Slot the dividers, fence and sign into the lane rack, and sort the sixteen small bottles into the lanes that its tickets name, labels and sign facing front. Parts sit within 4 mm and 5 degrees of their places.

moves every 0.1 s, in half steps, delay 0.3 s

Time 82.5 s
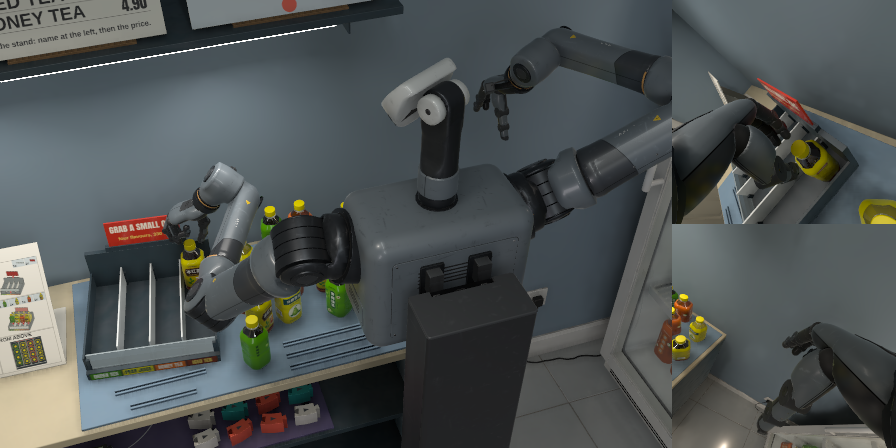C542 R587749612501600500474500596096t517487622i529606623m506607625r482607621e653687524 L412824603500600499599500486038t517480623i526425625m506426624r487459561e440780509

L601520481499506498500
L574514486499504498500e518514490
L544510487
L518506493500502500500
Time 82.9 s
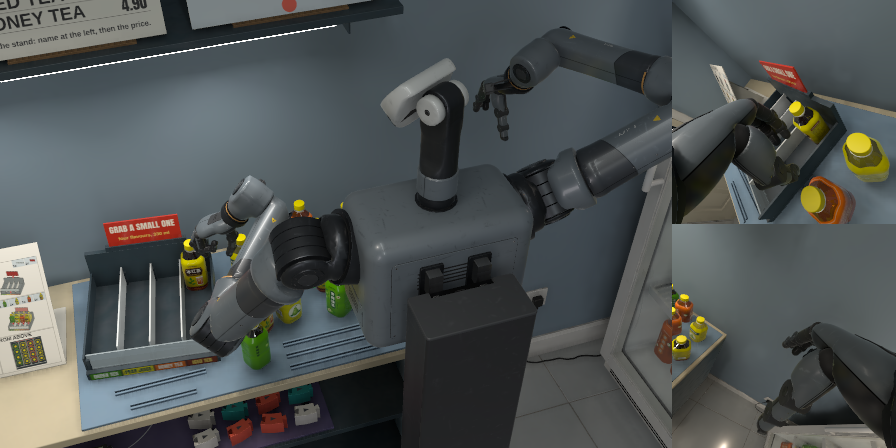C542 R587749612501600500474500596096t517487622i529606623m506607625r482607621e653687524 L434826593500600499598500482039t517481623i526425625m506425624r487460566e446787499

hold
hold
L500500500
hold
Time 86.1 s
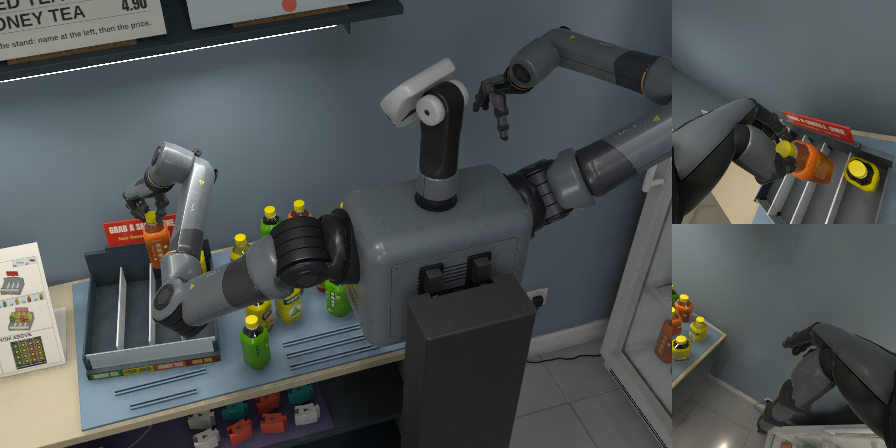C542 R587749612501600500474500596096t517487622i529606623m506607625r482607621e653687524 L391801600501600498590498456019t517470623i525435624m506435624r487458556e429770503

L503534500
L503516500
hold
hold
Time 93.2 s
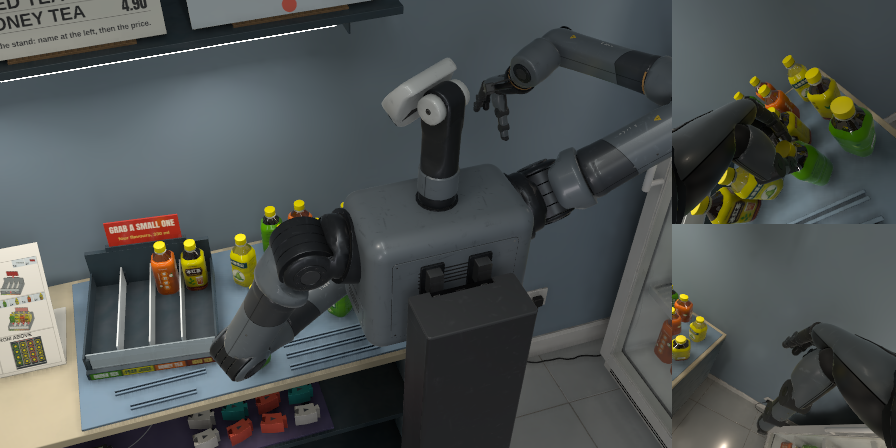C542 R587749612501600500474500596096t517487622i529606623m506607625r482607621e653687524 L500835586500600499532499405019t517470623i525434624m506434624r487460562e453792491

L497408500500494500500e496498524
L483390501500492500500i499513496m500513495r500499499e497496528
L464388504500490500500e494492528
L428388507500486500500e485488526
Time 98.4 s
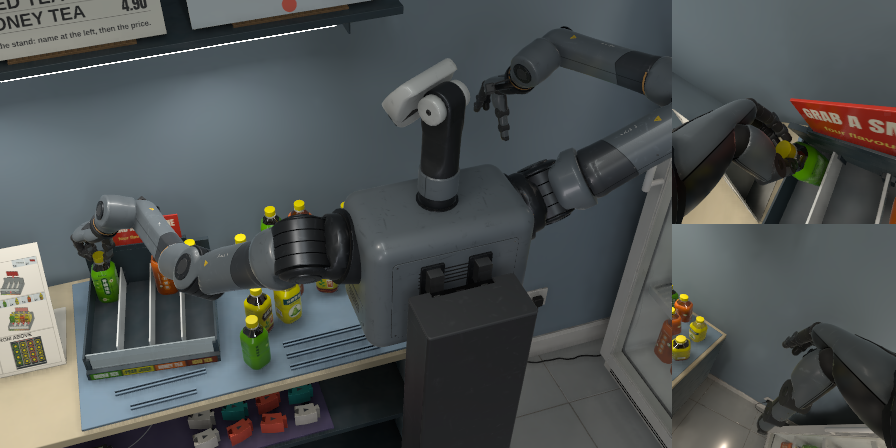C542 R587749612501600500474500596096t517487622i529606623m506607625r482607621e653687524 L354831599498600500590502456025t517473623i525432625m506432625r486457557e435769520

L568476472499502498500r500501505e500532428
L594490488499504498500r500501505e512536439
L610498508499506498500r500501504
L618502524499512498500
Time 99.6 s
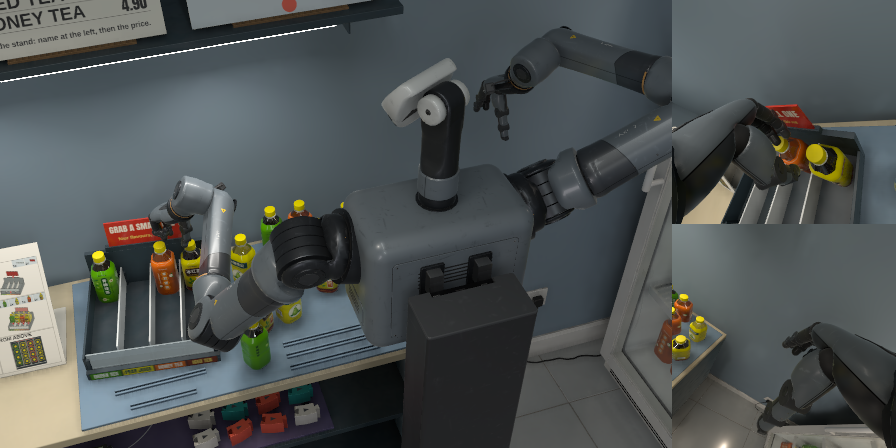C542 R587749612501600500474500596096t517487622i529606623m506607625r482607621e653687524 L405823604499600500579501439040t517481623i526425625m506425625r487460567e443785502

L594514526500512500500e528512518
L566508518500508500500
L540506508
L517504502
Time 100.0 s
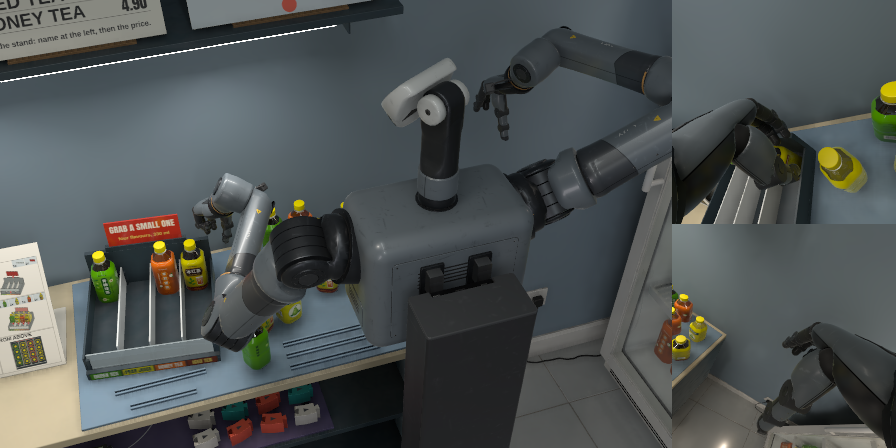C542 R587749612501600500474500596096t517487622i529606623m506607625r482607621e653687524 L429827612500600499569499428040t517481623i526425625m506425625r487460567e448787505

hold
hold
hold
L499518498t500498500i500503500m500503500
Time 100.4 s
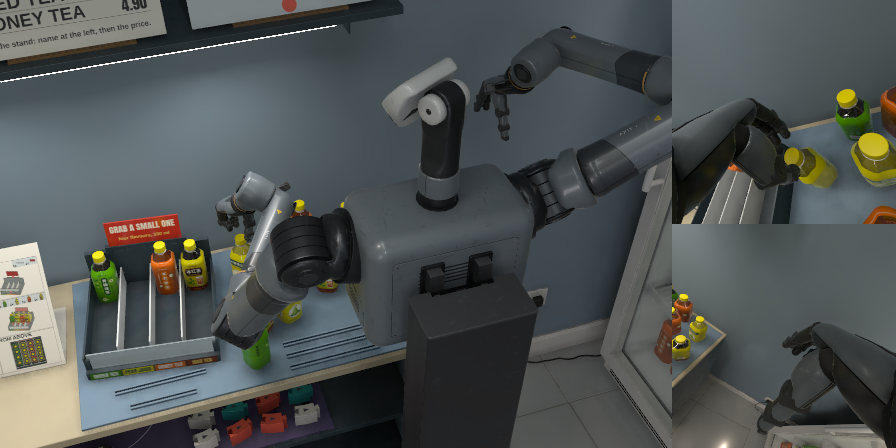C542 R587749612501600500474500596096t517487622i529606623m506607625r482607621e653687524 L439828614500600499567500426040t517481623i526425625m506425625r487460567e452789507

L499534498499500498500t500492500i499508500m500508500
L499532498t500489500i499512500m500512500
L498520501t500490501i499510500m500510500
Lt500498501m500505500
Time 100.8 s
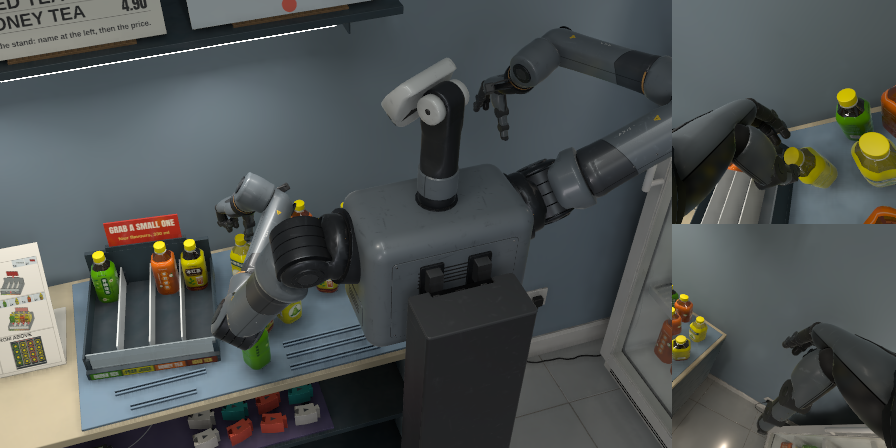C542 R587749612501600500474500596096t517487622i529606623m506607625r482607621e653687524 L439830614500600499567499426039t517481623i526425625m506425625r487460567e452789507

Lt501497499i500502499m500501499
Lt502485495i500506498m500506497r500500498
Lt502476491i499510496m500510495r500500497
L500496500i499511496r500500497
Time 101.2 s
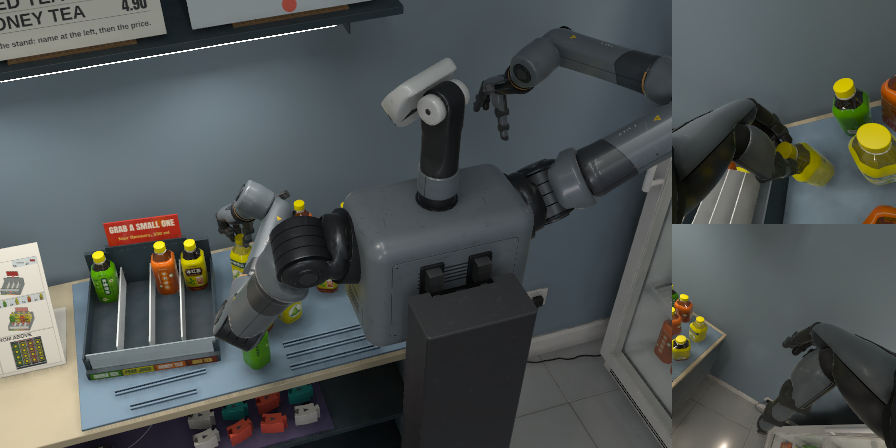C542 R587748612501600500474500596096t517487622i529606623m506607625r482607621e653687524 L439834614501600499567499426022t517474624i525436625m506436625r487460567e453789507

L500492500t503476491i499512496m500511495r500500497
L500478500i499513496r500500497
L500460500m500512495r500500497
L500432500502496499500r500500497
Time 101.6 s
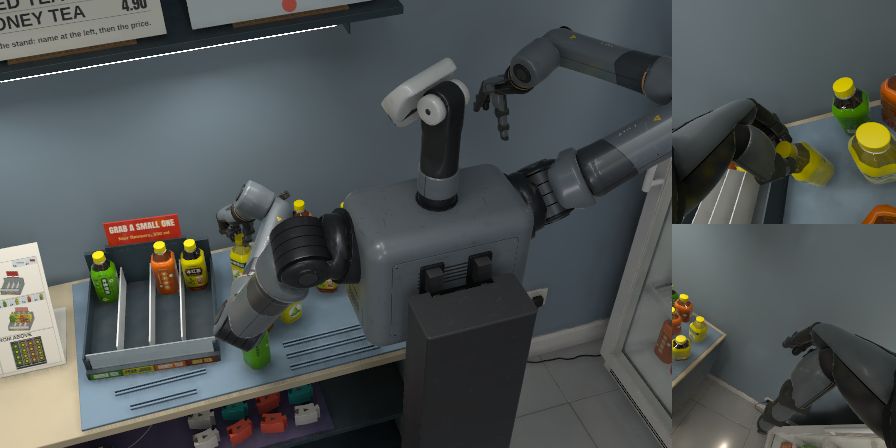C542 R587749612501600500474500596096t517487622i529606623m506607625r482607621e653687524 L439834614501600498567498426019t517471623i525436624m506436624r487460563e453790506

L499406498502492499500
L493390498500486500500t502478492i499512496m500511495r500499497e486484527
L483386496498480501500e484480534
L453384490498476501500t502479493m500510496e480474535
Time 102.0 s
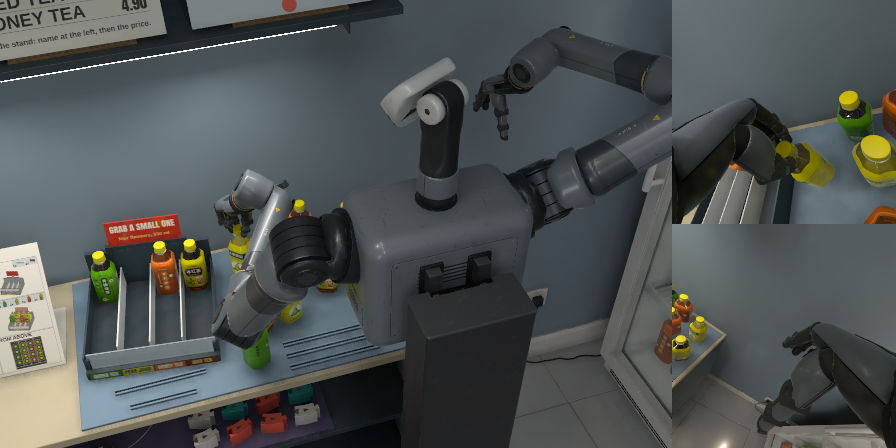C542 R587749612501600500474500596096t517487622i529606623m506607625r482607621e653687524 L439824614501600499568499427018t517471623i525436624m506436624r487460560e452789507

L420390485500472500500r500499499e473468533
L393406480500470500500
L375426474500468500500
L371456472500468500500
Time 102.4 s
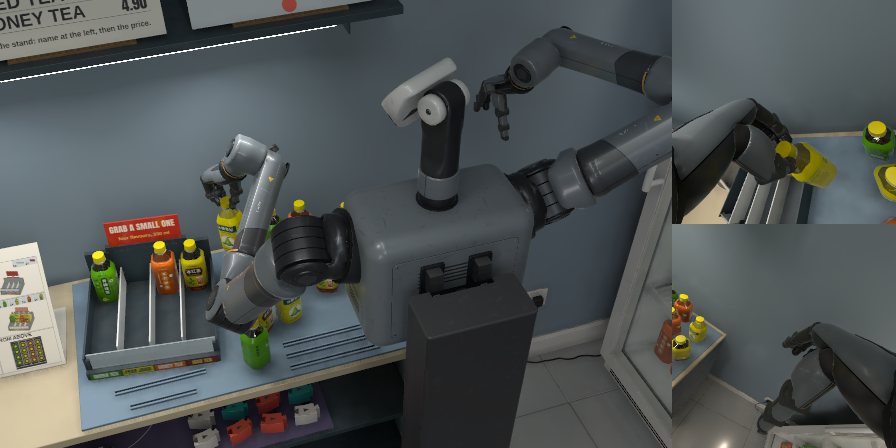C542 R587749613501600500474500596096t517487622i529606623m506607625r482607621e653687524 L429798613501600499580499440019t517471623i525436624m506436624r487458557e447783515

L371480472498468501500
L375494474498468501500
L380498474501470502500e471468506
L396506477501474502500e475472505
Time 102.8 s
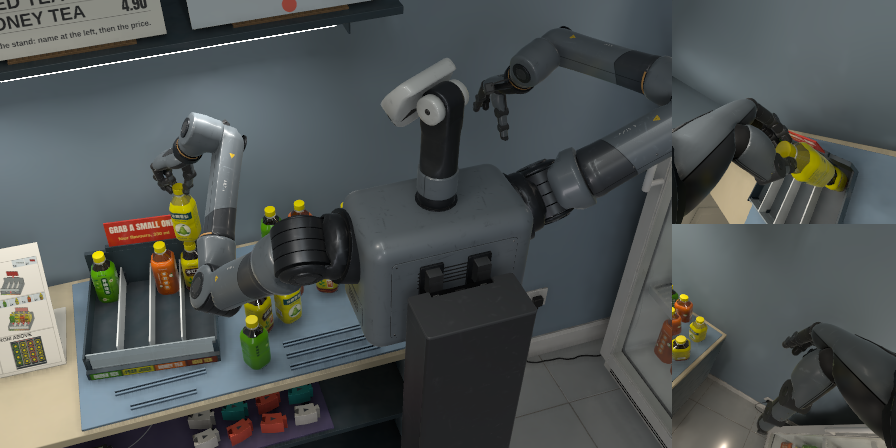C542 R587749612501600500474500596096t517487622i529606623m506607625r482607621e653687524 L402788607501600499592498461019t517471623i525436624m506436624r487458557e440776518

L411518480500476503500e482478507
L435546487500482503500e494492502
L457572492501488502500e502504496
L478586495
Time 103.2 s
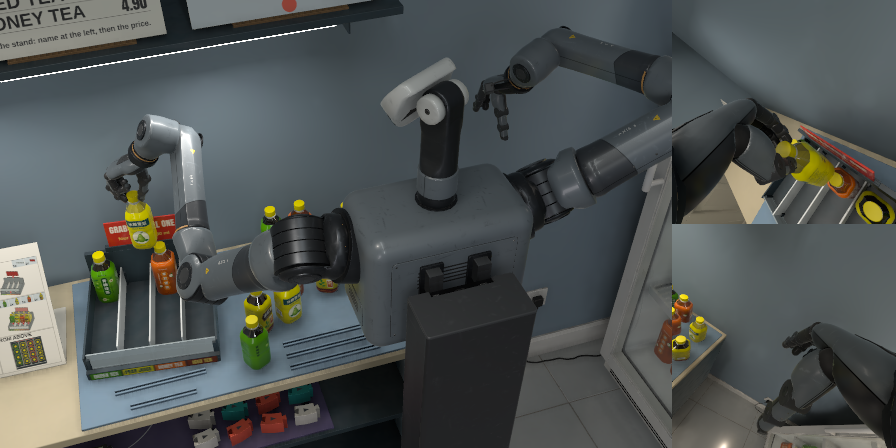C542 R587749612501600500474500596096t517487622i529606623m506607625r482607621e653687524 L381789603502600499598498478019t517471623i525436624m506436624r487458557e436772519

L492586496
L500568500
L503542500
L503518500
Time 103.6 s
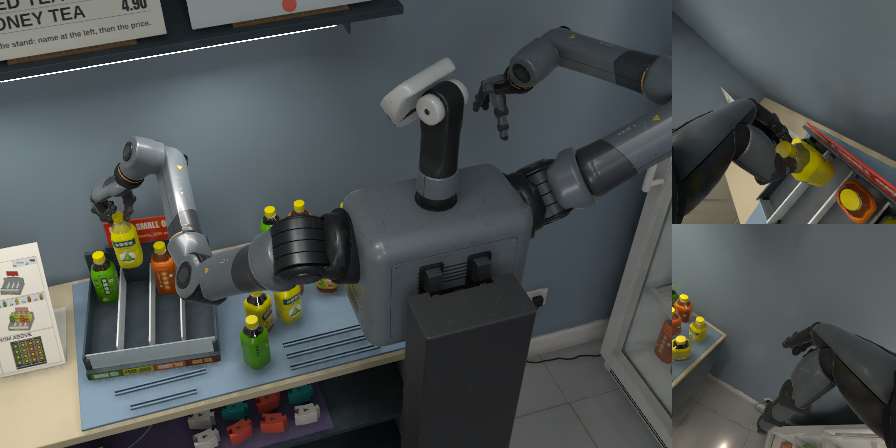C542 R587749612501600500474500596096t517487622i529606623m506607625r482607621e653687524 L372807601501600499599498486019t517471623i525436624m506436624r487458557e437773518

hold
hold
hold
L502498499500498500500
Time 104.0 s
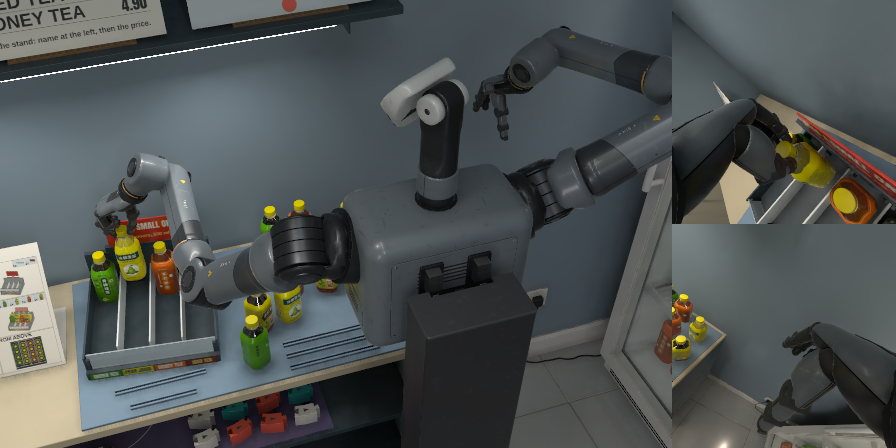C542 R587749612501600500474500596096t517487622i529606623m506607625r482607621e653687524 L372813601501600499599499486019t517471623i525436624m506436624r487458557e438774518

L502500499
L503514497500500503500
L504532499498502504500
L503548500
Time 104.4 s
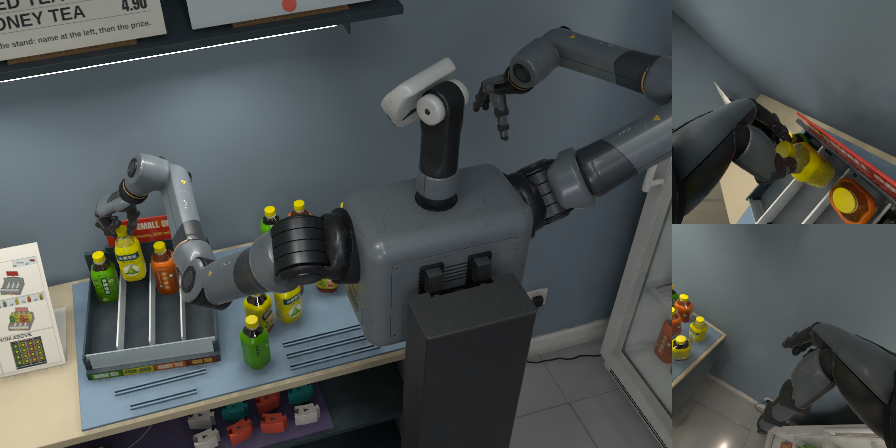C542 R587749612501600500474500596096t517487622i529606623m506607625r482607621e653687524 L372813601501600499599499487019t517471623i525436624m506436624r487458557e438774518

L500550503500500503500
L501548504
L502542506
L501532504
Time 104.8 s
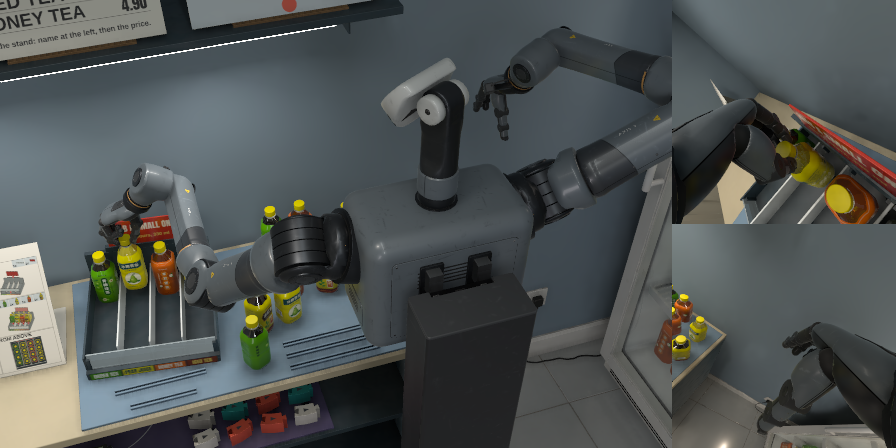C542 R587749612501600500474500596096t517487622i529606623m506607625r482607621e653687524 L372822601499600498599500486019t517471623i525436624m506436624r487458557e440775518

L500520503
L500508500
hold
hold
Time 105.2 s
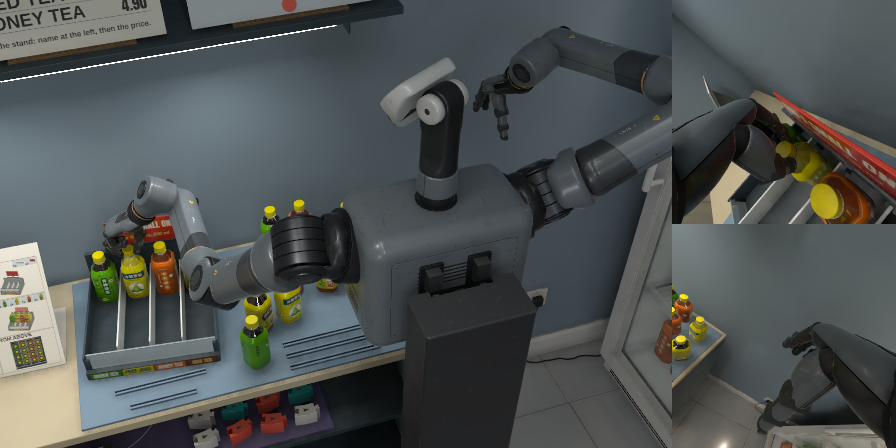C542 R587749612501600500474500596096t517487622i529606623m506607625r482607621e653687524 L372831602499600498599501486019t517471623i525436624m506436624r487458557e442776520

hold
L500506500t502485495i499508497m500508497r500499500
Lt501495499i500503499m500503499r500499500
Lt500501500i500499500m500499500r500501500
L502502499t500501500i500499500m500499500r500501500
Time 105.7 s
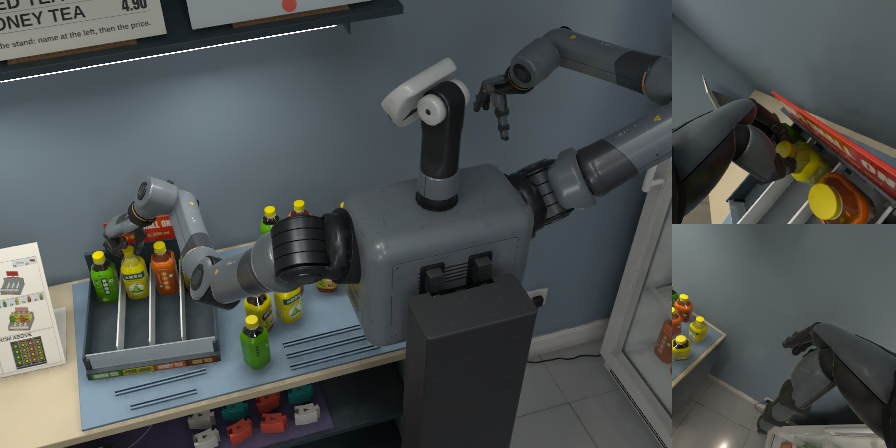C542 R587749612501600500474500596096t517487622i529606623m506607625r482607621e653687524 L372831602498600498599502486019t517471623i525436624m506436624r486458557e442776521

L500492500t500501500i500498500m500498500
L500478497t500502500i500498500m500498500
L502460490t500505500i501495500m500494500r500500502
L515454480t500508500i501492500m500492500r500501505
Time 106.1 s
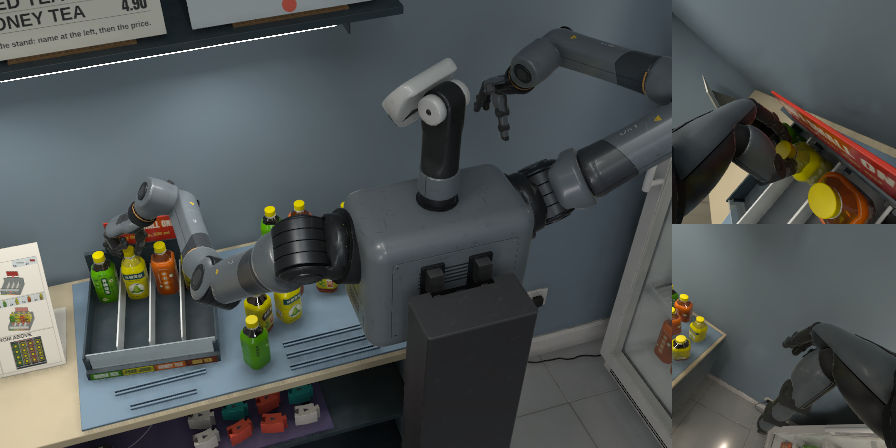C542 R587749612501600500474500596096t517487622i529606623m506607625r482607621e653687524 L372831602498600498599501486023t517473623i525433624m506434624r487458557e442776520

L546466475i501494500r500502506
L580486478500502497500r500501506e513532453
L607500497500504497500r500500505e524534467
L621504517499506498500e534530488
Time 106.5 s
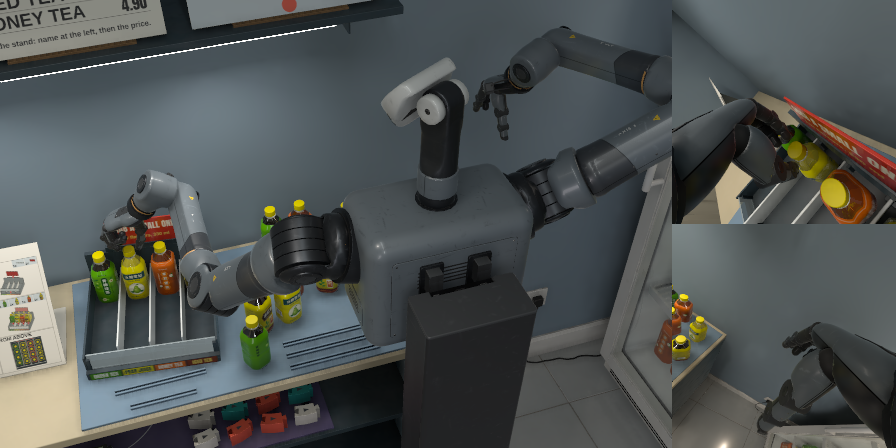C542 R587749612501600500474500596096t517487622i529606623m506607625r482607621e653687524 L377822598498600499599502486037t517480623i526426624m506426624r487459561e441779514

L626506533499510498500r500500502e539526504
L625510542499514498500e539522512
L624512543499516498500e538518518
L622512544499516498500t500500501e538514521
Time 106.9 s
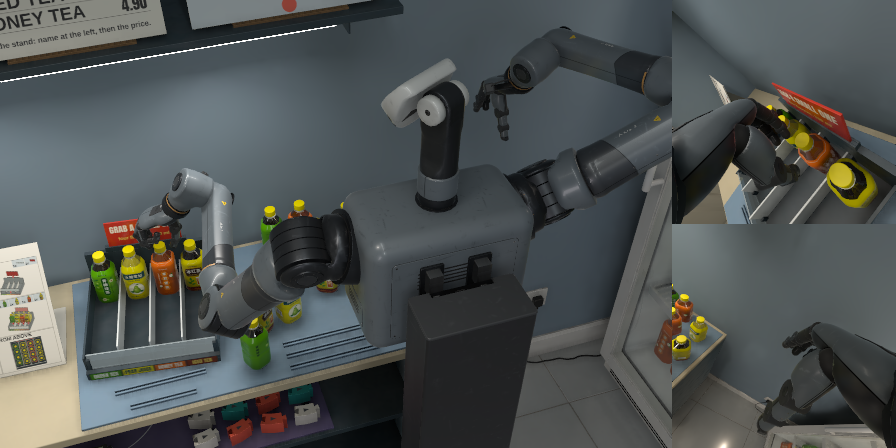C542 R587748612501600500474500596096t517487622i529606623m506607625r482607621e653687524 L401822601499600499598501481040t517482623i526425624m506425624r487460566e448786510

L622512544500518497500e539510525
L621514543500518497500e542508525
L621512543500516500500e541506528
L621510543500514500500
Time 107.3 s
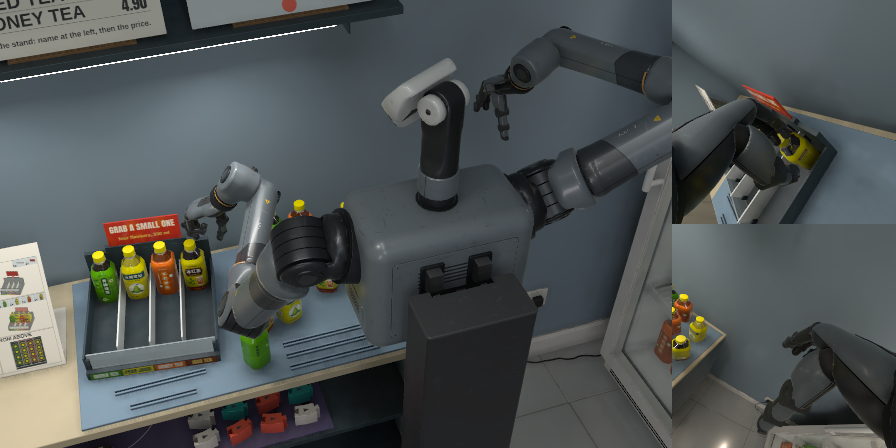C542 R587749612501600500474500596096t517487622i529606623m506607625r482607621e653687524 L424825609499600499596500471040t516482623i526425624m506425624r487460567e454788513

L614510538500512497500
L602508533500510497500e531494531
L575504521500506500500e508488525
L546502512500504500500e503492516
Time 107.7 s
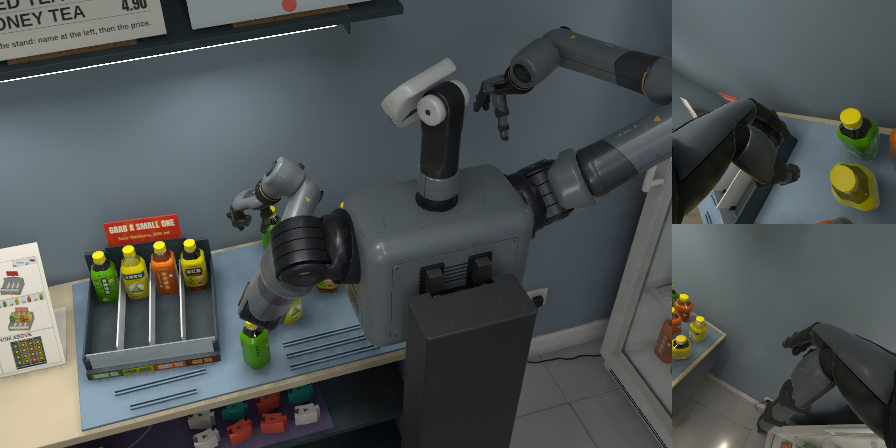C542 R587749612501600500474500596096t517487622i529606623m506607625r482607621e653687524 L450827618500600499592500460040t516482624i526425624m506425624r487460567e463790519

L519502505
hold
hold
hold
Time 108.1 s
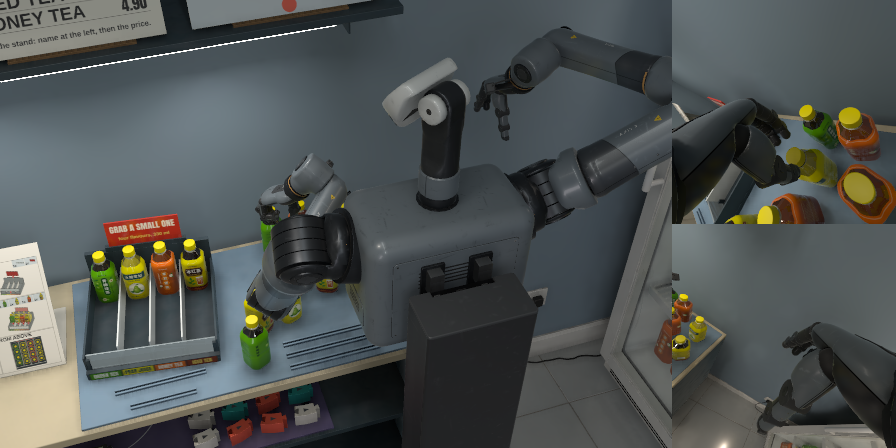C542 R587749612501600500474500596096t517487622i529606623m506607625r482607621e653687524 L465828623500600498590499456040t516482624i526425624m506425624r487460567e468788525

L499518498t500496500i500502500m500503500
L499534498500500497500t500491500i499507500m500508500
L500532500t500487500i499511500m500512500
L497520500t500496500i499508500m500507500
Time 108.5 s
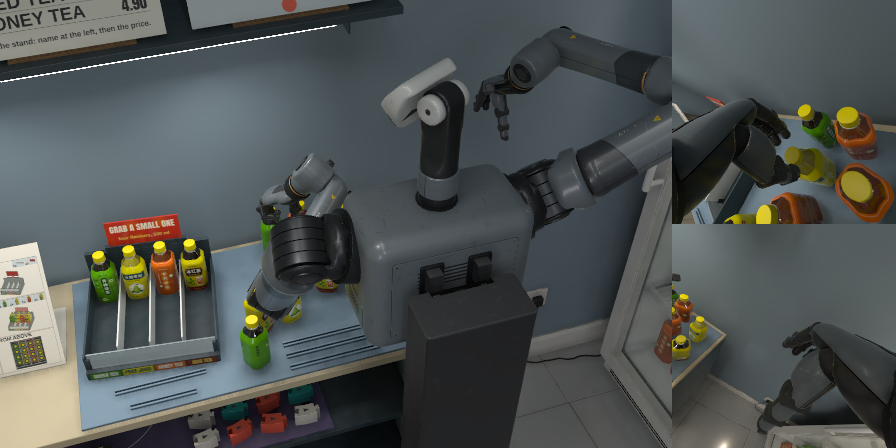C542 R587749612501600500474500596096t517487622i529606623m506607625r482607621e653687524 L465829623500600499590499456040t516481624i526425624m506425624r487460567e468788525

Lt501493498i500502499m500503499r500500499
L500504500t502483494i500505498m500506497r500500497
L500502500t503475491i499508497m500509495
Lt501482494i499507498m500507497r500500497
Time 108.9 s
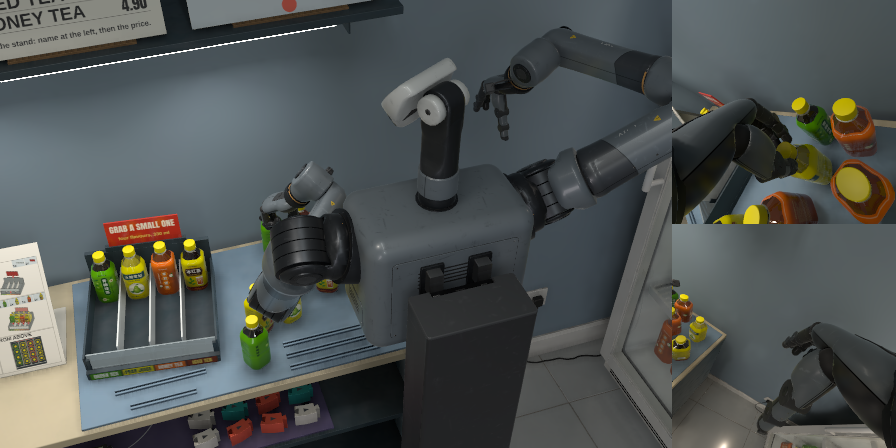C542 R587749612501600500474500596096t517487622i529606623m506607625r482607621e653687524 L465834622501600499590498456022t517473624i525434624m506435625r487460566e468789524

L498496501t501483495i499509498m500509497r500500497
L497492500r500500497
L493482498r500500497
L486466493t503480493i499510497m500511496r500500497
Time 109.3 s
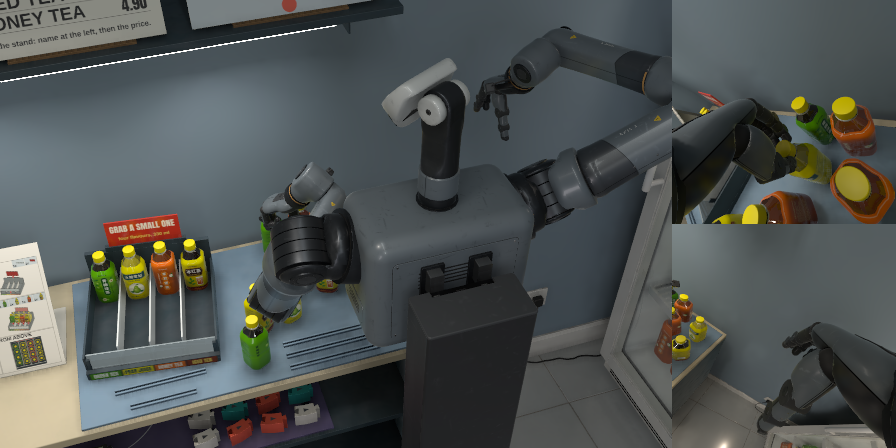C542 R587749612501600500474500596096t517487622i529606623m506607625r482607621e653687524 L465835622501600499590498456019t517470623i525434624m506434624r487460563e468789524

L463438484501502502500t503477492i499511497m500512495
L435414471t504475490i499512496m500513494r500499498
L406400461500504500500e439490470
L392396454499508498500t504474490i499513496m500514494r500499499e429484468
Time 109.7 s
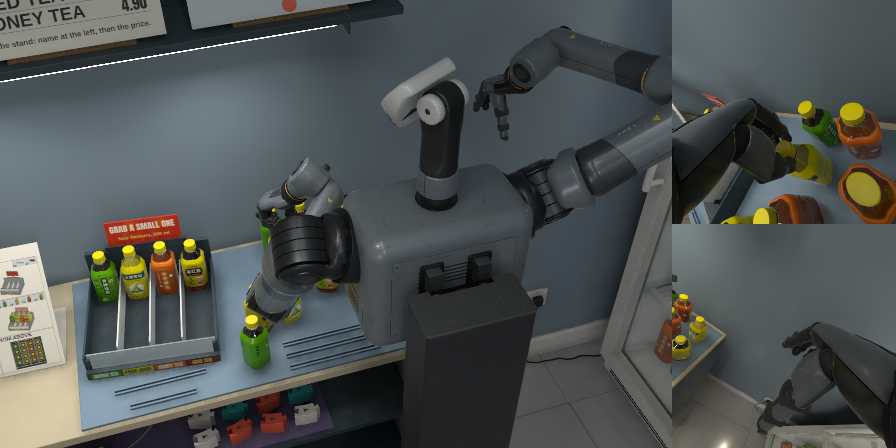C542 R587749613501600500474500596096t517487622i529606623m506607625r482607621e653687524 L462830622501600499590498456019t516470623i525434624m506434624r487460559e467789523

L385392452500510500500t503475491r500499499
L382394452500512500500
L385402452498514501500
L387416451498516501500
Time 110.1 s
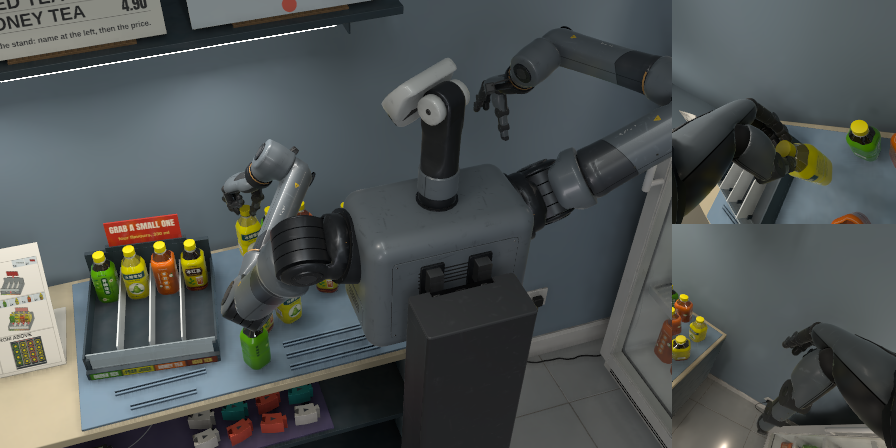C542 R587749612501600500474500596096t517487622i529606623m506607625r482607621e653687524 L442809613501600499588498452019t516470623i525434624m506435624r487458557e456787517

L387444451500516500500e448472460
L385470452500516500500e453476453
L385488452498516501500
L387494454500516500500
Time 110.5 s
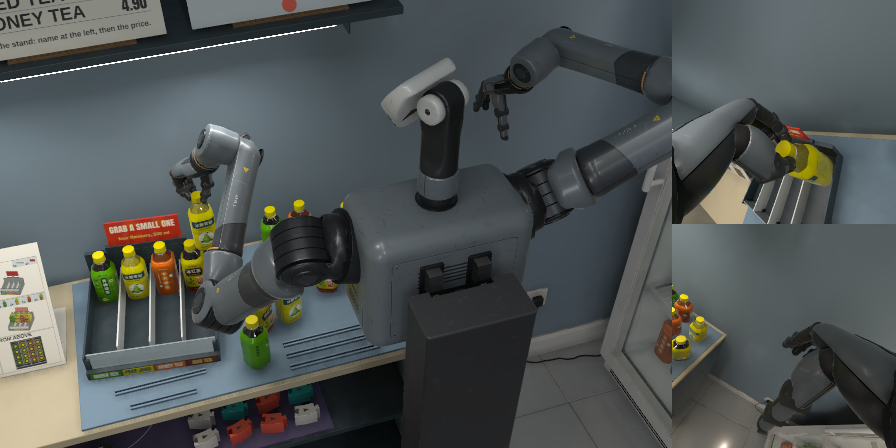C542 R587749612501600500474500596096t517487622i529606623m506607625r482607621e653687524 L413789602501600499581499441019t516470623i525434624m506435624r487458557e440781508

L395498457501514502500
L407500460501512502500
L426510467501510502500
L443526475500508500500
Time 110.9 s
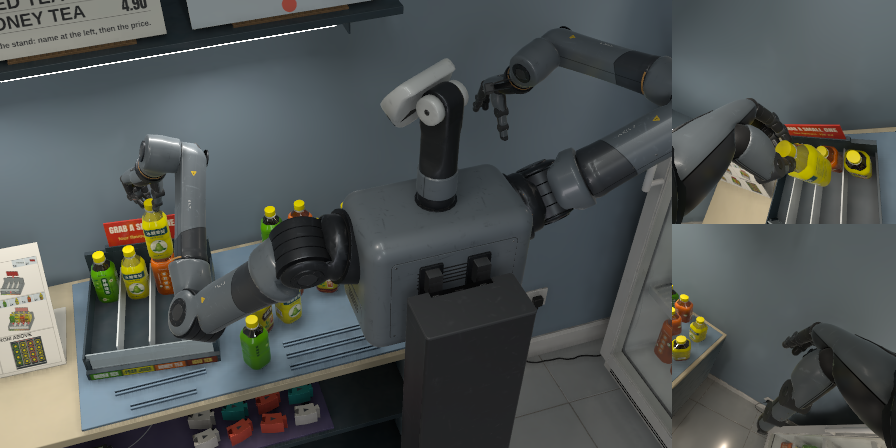C542 R587748612501600500474500596096t517487622i529606623m506607625r482607621e653687524 L389788592501600499573498432019t516470623i525434624m506435624r487458557e433776499

L462552482
L478574489500502503500
L491586495500502503500
L497578500
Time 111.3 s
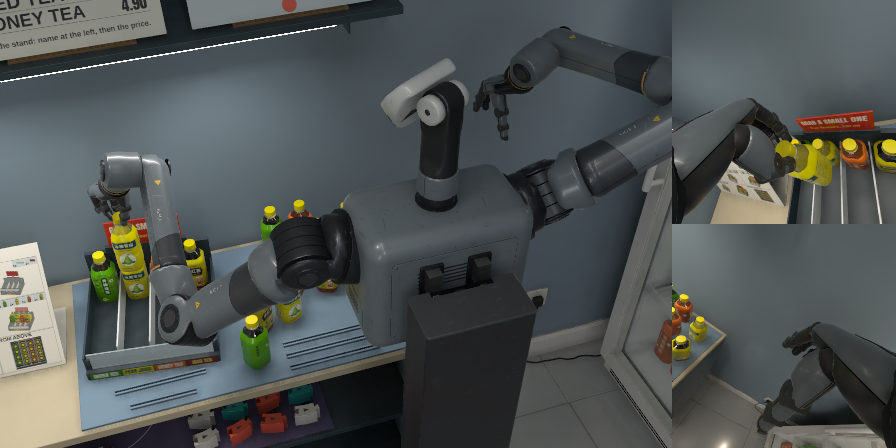C542 R587748612501600500474500596096t517487622i529606623m506607625r482607621e653687524 L376794586501600499569498428019t516470623i525434624m506435624r487458557e432775495

L503558500
L503532500t505475491r500499499
L503512497
hold
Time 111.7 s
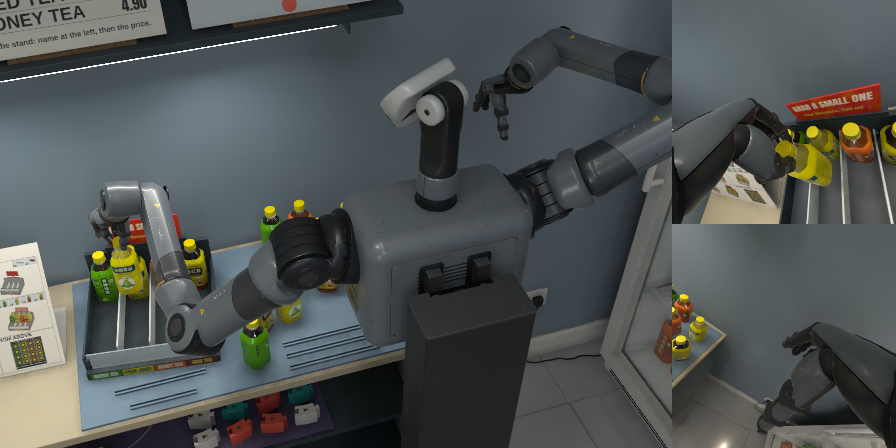C542 R587749612501600500474500596096t517487622i529606623m506607625r482607621e653687524 L374811586500600499568499427019t516470623i525434624m506435624r487458557e435779493

L502496499
hold
L500500500
L503514500503496500500
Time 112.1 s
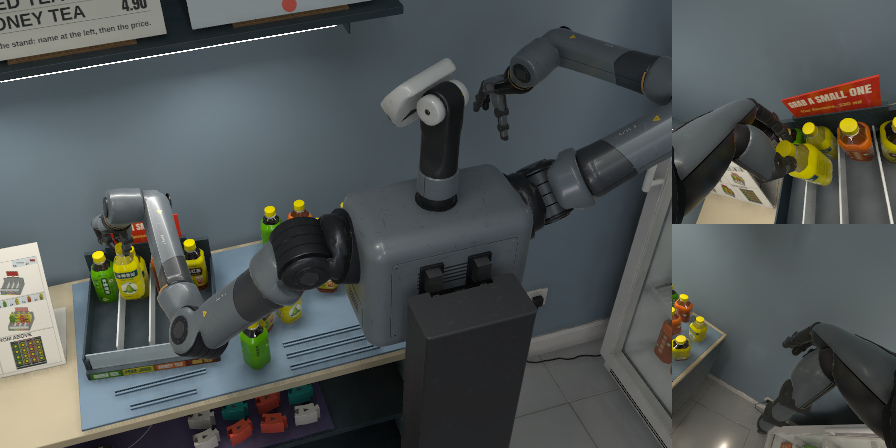C542 R587749612501600500474500596096t517487622i529606623m506607625r482607621e653687524 L374813585500600499568499427019t517470623i525434624m506435624r486457556e436780492

L504530499503492500500
L504546499
L501552502
L500550503
L499542506
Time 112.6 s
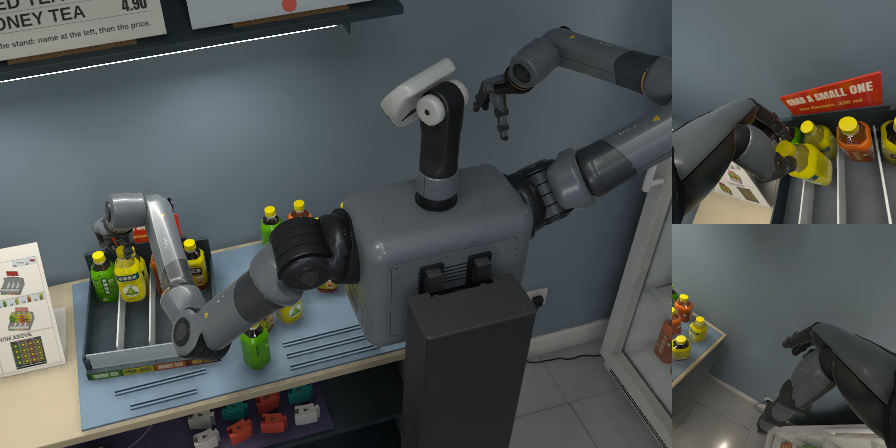C542 R587749612501600500474500596096t517487622i529606623m506607625r482607621e653687524 L375817585500600500571500429019t517470623i525434624m506435624r486457556e437781492

L499532506
L500520503
L503508500
hold
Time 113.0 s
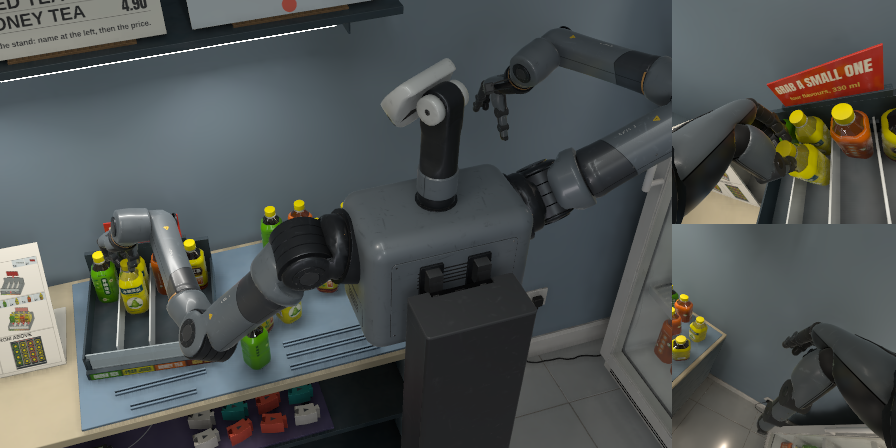C542 R587749612501600500474500596096t517487622i529606623m506607625r482607621e653687524 L375828586500600500571500430019t517470623i525434624m506435624r486457556e440783494

hold
hold
L500506500t502481494i499510497m500510496
L500506500t501494498i500503499m500503499
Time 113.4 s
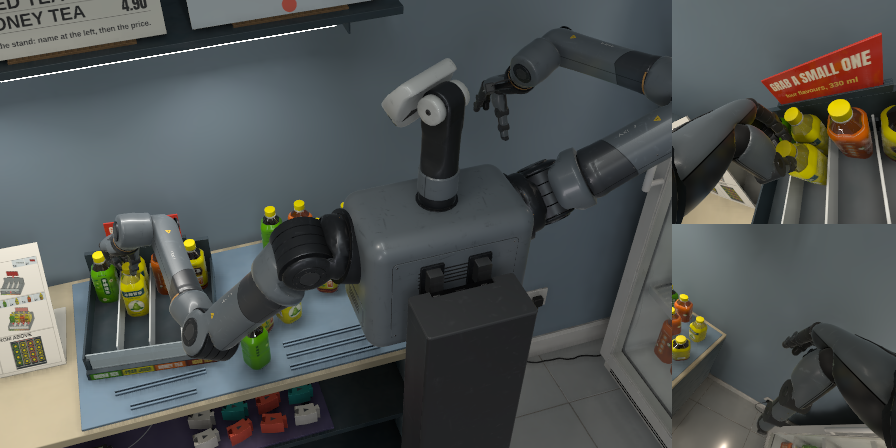C542 R587749612501600500474500596096t517487622i529606623m506607625r482607621e653687524 L375830586500600500571500430019t517470623i525434624m506435624r486457556e440784494

Lt500501500i500499500m500499500
L500502500t500501500i500499500m500499500
L500492500t500501500i500498500m500498500
L502476499t500502500i500498500m500498500
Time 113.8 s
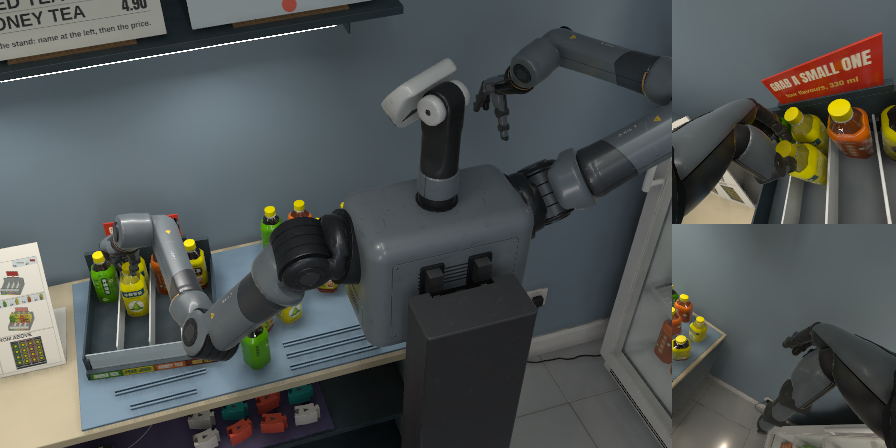C542 R587749612501600500474500596096t517487622i529606623m506607625r482607621e653687524 L375830586500600500571500430020t517471623i525434624m506435624r486457556e440784494

L509460495500508500500t500507500i501494500m500494500r500501502
L523454487500520500500t500509500i501493500m500492500r500502506
L551468471500540500500i500495500m500494500r500503506e489490436
L581488457500558500500m500498500r500502506
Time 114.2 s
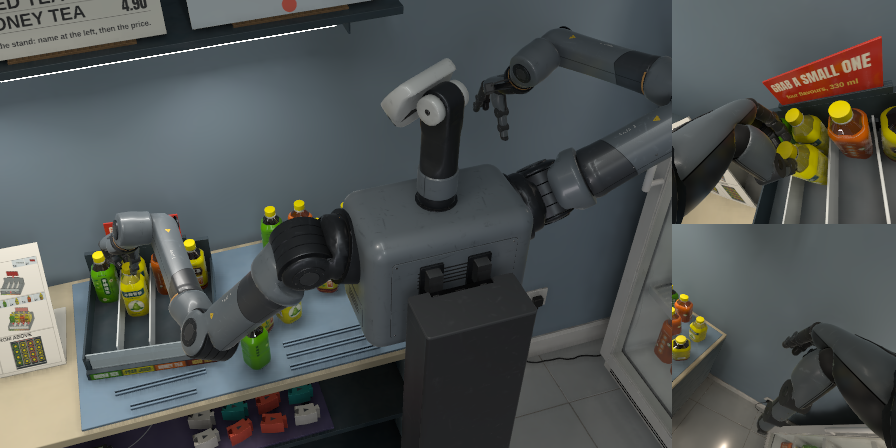C542 R587749612501600500474500596096t517487622i529606623m506607625r482607621e653687524 L375828587500600500571500430025t517473623i525432624m506432624r486457556e440783494

L600500446499568498500r500501505
L609506441499572498500r500500504
L614512440499574498500
L615514439499574498500
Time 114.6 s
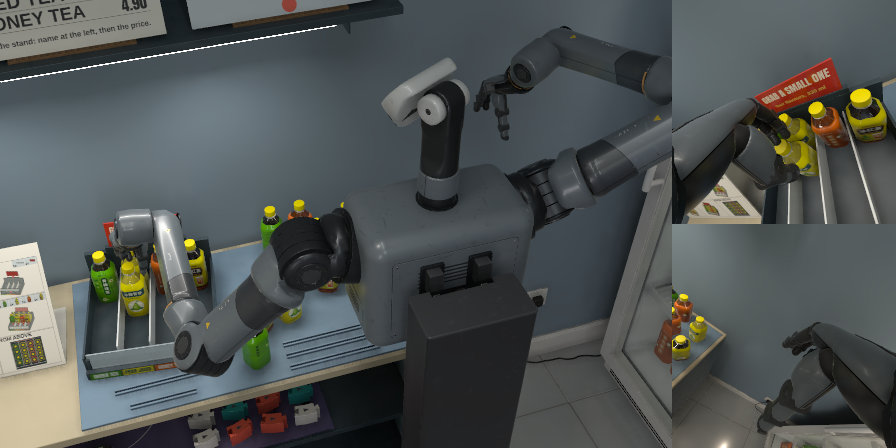C542 R587749612501600500474500596096t517487622i529606623m506607625r482607621e653687524 L385822581499600500549501413040t517481623i526425624m506425624r487460563e438782482

L615516439497574497500
L614518440497574497500
L614518440497574497500
L614518440500574497500e503480466
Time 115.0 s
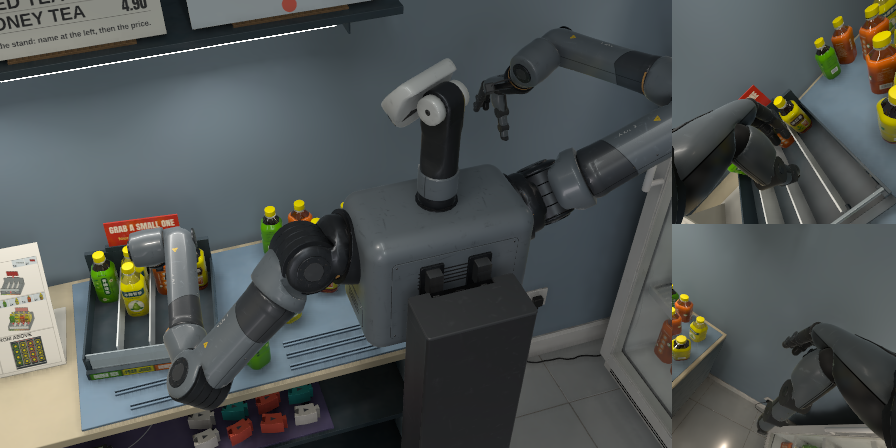C542 R587749612501600500474500596096t517487622i529606623m506607625r482607621e653687524 L412824567499600500491500400040t517482623i526425624m506425624r487460566e440775459

L608516442500572497500e502484477
L597512448499566498500
L573506463499550498500
L546506477497534497500
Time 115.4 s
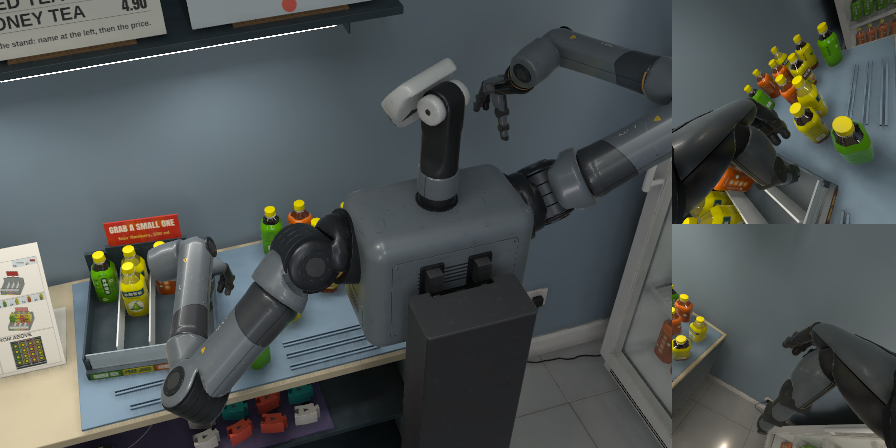C542 R587749612501600500474500596096t517487622i529606623m506607625r482607621e653687524 L437827554500600500440500420040t517482623i526425624m506425624r487460566e440771451

L520504489
L503502497499504498500
hold
hold
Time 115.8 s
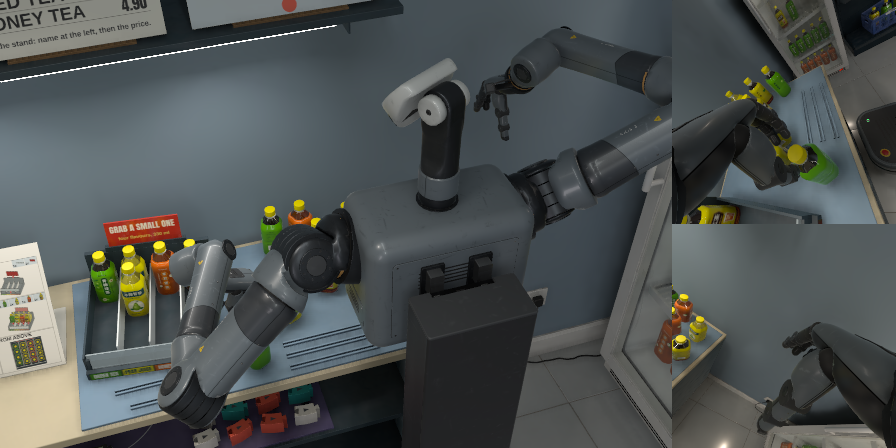C542 R587749612501600500474500596096t517487622i529606623m506607625r482607621e653687524 L451828547500600500417500444040t517482623i526425624m506425624r487460566e439768450

L500518500t500498500i500502500m500502500
L500534500501500502500t500492500i499507500m500508500
L500532500t500489500i499511500m500511500
L499520498t500490500i499511500m500510500
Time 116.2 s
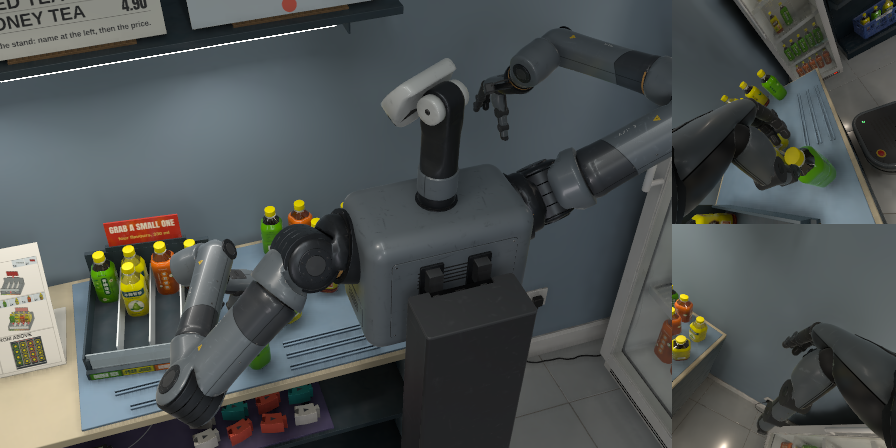C542 R587749612501600500474500596096t517487622i529606623m506607625r482607621e653687524 L451829547501600499417500444040t517482623i526425624m506425624r487460566e439769451

L499510498t500496500i500504500m500505500
L502504499m500501499
Lt502487496i500505498m500506497r500500498
Lt503477492i499511496m500511495r500500497
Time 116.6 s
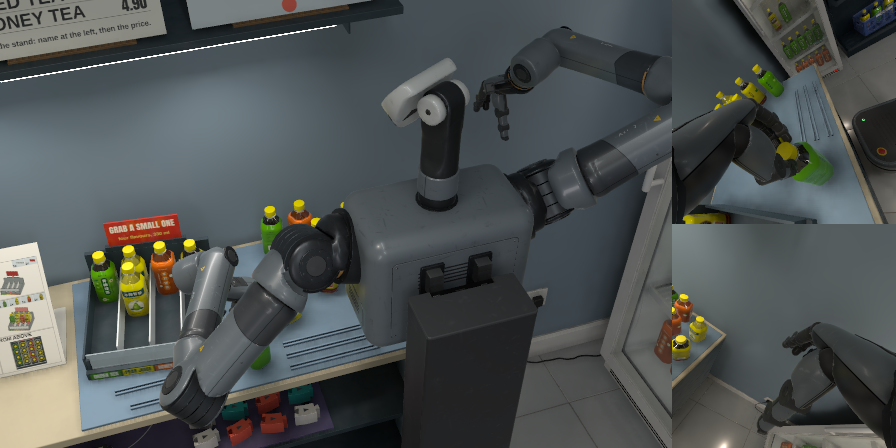C542 R587749612501600500474500596096t517487622i529606623m506607625r482607621e653687524 L450835547500600500417500444021t516473623i525435625m506435625r487460566e440770451

L500498500t503474491i499512496m500512495r500500497
L500492500t503474491i499513496m500513495r500500497
L498484501r500500497
L494470502500496500500r500500497
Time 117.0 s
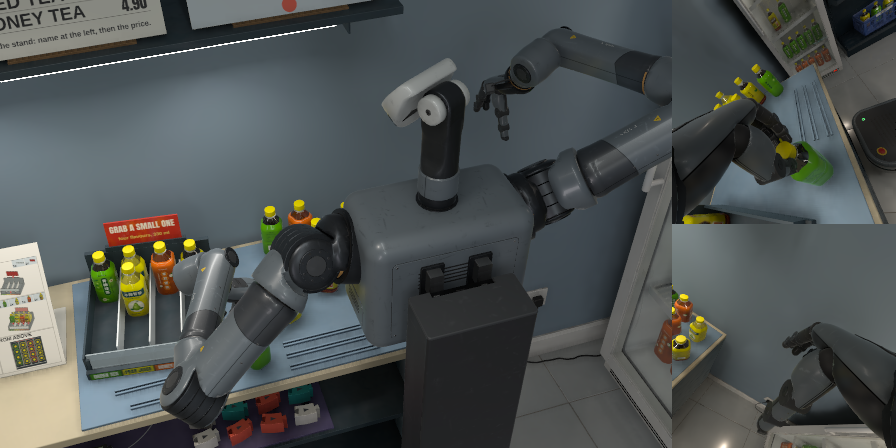C542 R587749612501600500474500596096t517487622i529606623m506607625r482607621e653687524 L451835547500600500417500444019t517472623i525436624m506436624r487460565e440770451

L478446508500480500500t503475491r500500497
L457422514500464500500
L430408522500446500500t503476491r500499498
L405404526500434500500
